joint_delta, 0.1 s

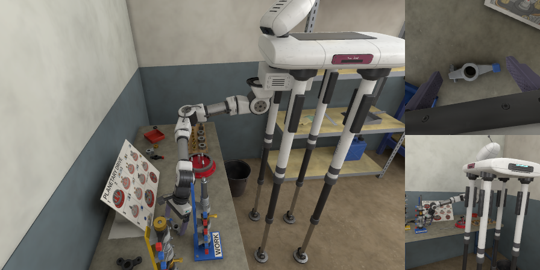R joints -4 83 -105 94 -116 65 62, 620 459 35, 24 24 -94, 70 -71 0, 104. Torso joints 655. Base. Camera 434 1014 845, 8 -84 -54, -100 -7 -3

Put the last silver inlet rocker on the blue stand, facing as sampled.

R497489492490488491500500 B500500500
